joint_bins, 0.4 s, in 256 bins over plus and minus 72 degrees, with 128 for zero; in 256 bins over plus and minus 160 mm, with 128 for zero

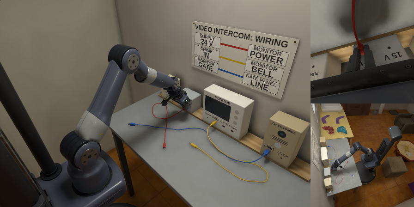R joints -8 51 75 -9 26 16, 680 69 59, 47 -1 -88, 1 100 -1, 11. Torso joints 472. Base. Camera -36 -611 768, 49 66 -56, 77 -64 -8

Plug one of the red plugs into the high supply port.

128 130 124 129 130 126 0 128 128 128 128
